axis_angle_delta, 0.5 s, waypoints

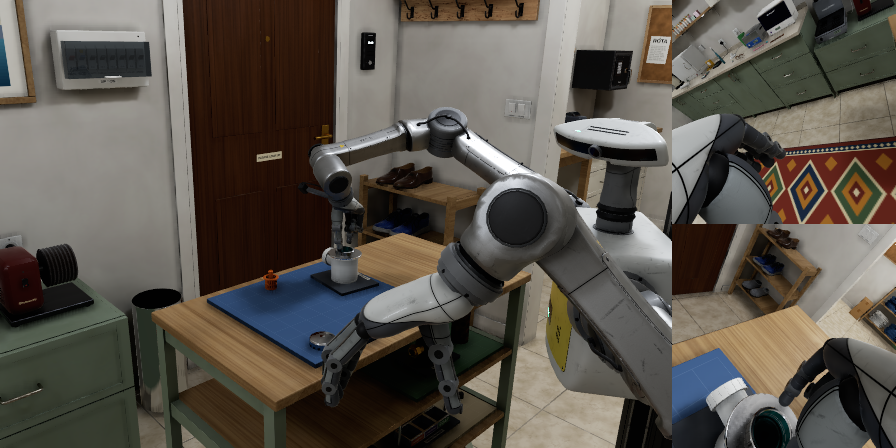R 611 -362 989, 1 0 -100, -28 -96 -1, 30, tips 13 18 134, 18 82 136, 7 47 71, -11 45 63. L 383 552 1157, 0 0 -100, -100 0 0, 104, tips 9 10 133, 25 -112 135, 7 -113 135, -11 -113 131. Camera 342 1088 1511, 19 -93 -30, -98 -20 2

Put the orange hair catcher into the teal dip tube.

right position: 5.5 2.5 6.0; rotation: 0.04 -0.41 0.91 17.4; gripper: 3.4; thumb: -0.1 -0.3 0.0; index: -0.2 0.3 0.0; middle: 0.0 0.0 0.8; ring: 0.0 -0.1 0.7
left position: 0.0 0.0 0.0; rotation: -0.04 -0.08 1.00 0.6
